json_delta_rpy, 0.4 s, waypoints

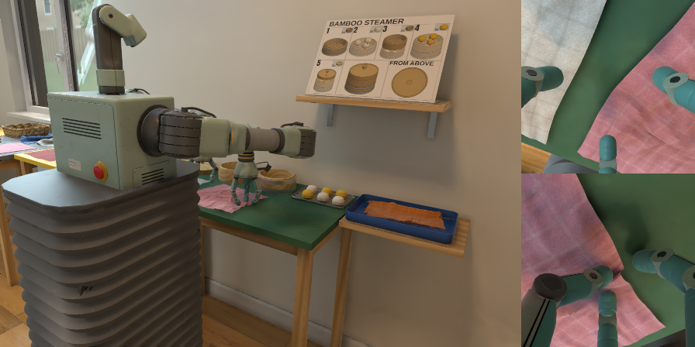R 475 -106 19, -4 -4 -100, -89 -45 5, 27, tips 0 -4 145, 28 16 147, -24 13 150. L 493 136 44, -2 7 -100, 84 -55 -5, 86, tips 0 51 147, 44 -25 146, -44 -26 147. Base. Camera -556 -796 484, 82 50 -28, 53 -85 3

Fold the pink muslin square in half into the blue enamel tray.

{"right": {"position": {"x": 3.3, "y": -3.1, "z": -3.5}, "rotation": {"roll": -0.7, "pitch": -0.9, "yaw": -0.2}, "grip": 0.09, "thumb": {"thumb_x": 0.0, "thumb_y": 0.1, "thumb_z": 0.0}, "index": {"index_x": -0.2, "index_y": 0.0, "index_z": 0.0}, "middle": {"middle_x": 19.8, "middle_y": -10.5, "middle_z": -5.8}}, "left": {"position": {"x": 0.0, "y": -0.8, "z": -0.3}, "rotation": {"roll": 0.2, "pitch": -0.1, "yaw": 0.1}, "thumb": {"thumb_x": 0.0, "thumb_y": 0.3, "thumb_z": 0.0}, "index": {"index_x": 0.1, "index_y": 0.0, "index_z": 0.6}, "middle": {"middle_x": -0.4, "middle_y": -0.1, "middle_z": 0.0}}, "base": {"forward": 0.0, "left": -0.1, "turn_left": 0.0}}
